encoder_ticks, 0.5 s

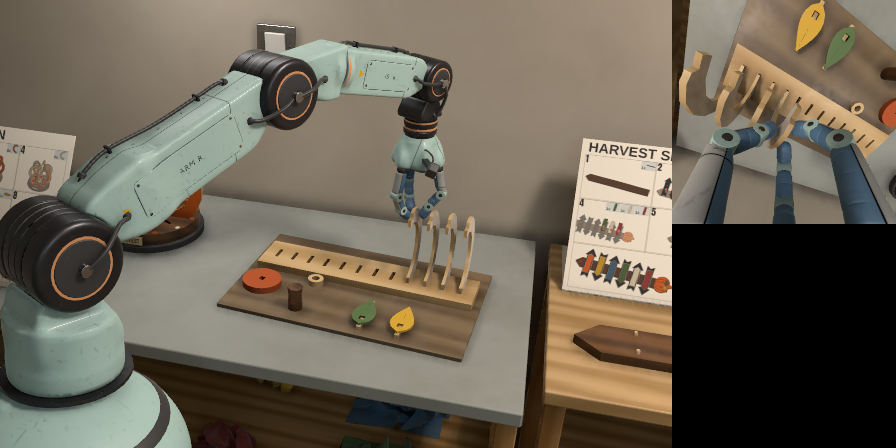R joints 31 59 41 2 76 -116, 586 -352 170, -1 0 -100, 9 100 -1, 19, tips 0 -18 147, 15 9 147, -15 9 147. Torso joints 307. Base. Camera -781 -531 831, 87 21 -45, 25 -97 3
2397,2715,2514,2076,2912,729,19,0,-18,147,15,9,147,-15,9,147,307,0,0,2048

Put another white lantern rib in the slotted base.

2397,2714,2517,2076,2909,729,9,0,-12,147,10,7,147,-11,7,146,307,0,0,2048
